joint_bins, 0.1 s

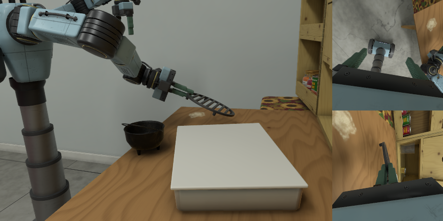R joints 71 72 -104 121 -1 -80 -158, 471 -438 1039, 75 -51 -42, 34 -24 91, 7. L joints 108 4 -83 78 -74 102 -103, 420 -44 1269, 0 0 -100, 0 -100 0, 110. Torso joints 407. Camera -91 -1210 1248, 49 83 -27, 85 -53 -7

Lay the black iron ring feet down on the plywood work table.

128 126 129 127 130 128 128 0 128 128 128 128 128 128 128 255 128
